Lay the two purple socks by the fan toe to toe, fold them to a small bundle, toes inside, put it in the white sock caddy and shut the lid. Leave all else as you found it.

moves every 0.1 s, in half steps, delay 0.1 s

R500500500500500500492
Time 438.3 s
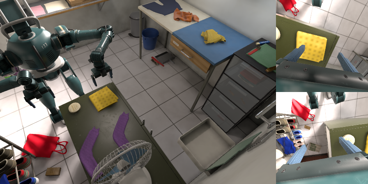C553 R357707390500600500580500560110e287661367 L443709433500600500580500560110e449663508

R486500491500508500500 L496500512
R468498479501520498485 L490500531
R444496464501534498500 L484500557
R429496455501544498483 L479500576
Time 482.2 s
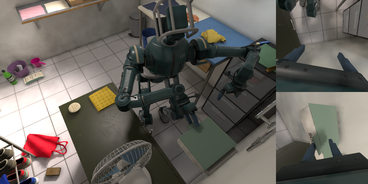C553 R579703346542557430530418451045e483681372 L642709397500600500598500518110e685668457

R484506526
R473500543504500501514
R466482555511500506500
R466466557517500511520
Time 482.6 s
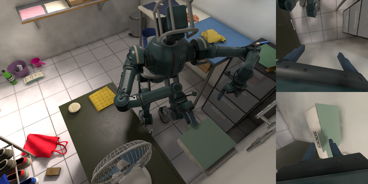C553 R575704353542559431530419449055e480681373 L642709397500600500598500518110e685668457

R468460554518500512500
R475464544517500511500
R484478526512500507500
hold
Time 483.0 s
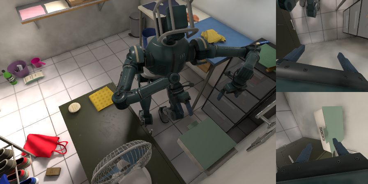C553 R569697362537569438536428441070e480675372 L642709397500600500598500518110e685668457

hold
hold
hold
hold
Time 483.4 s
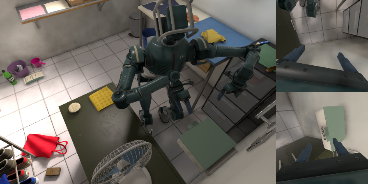C553 R568696364536571440537430439070e480674372 L642709397500600500598500518110e685668457

hold
hold
hold
hold
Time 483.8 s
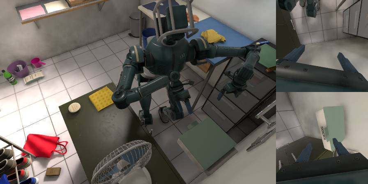C553 R568696364536571439537430439070e480674372 L642709397500600500598500518110e685668457

hold
hold
hold
hold
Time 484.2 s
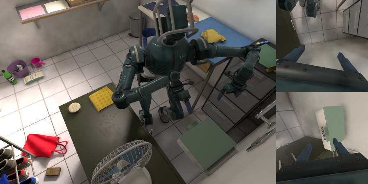C553 R568696364536571439537430439070e480674372 L642709397500600500598500518110e685668457

done
